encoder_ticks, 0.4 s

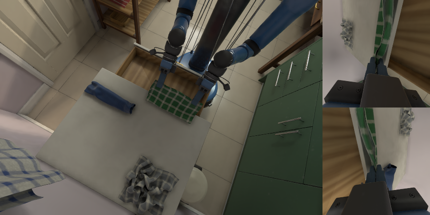R joints -10 -7 126 -5 -70 -84, 531 -152 857, 75 5 -66, 66 5 75, 6. L joints -29 -1 119 -18 -73 -69, 534 39 857, 75 -8 -66, -66 7 -75, 9. Torso joints 587. Base. Camera 845 -55 1521, -30 -6 -95, -43 90 8
1929,1967,3476,1988,1254,1089,6,1717,2037,3404,1842,1221,1265,9,587,0,0,2048

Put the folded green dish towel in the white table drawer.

1935,2097,3510,2011,920,1070,7,1738,2155,3433,1911,921,1209,5,587,0,0,2048
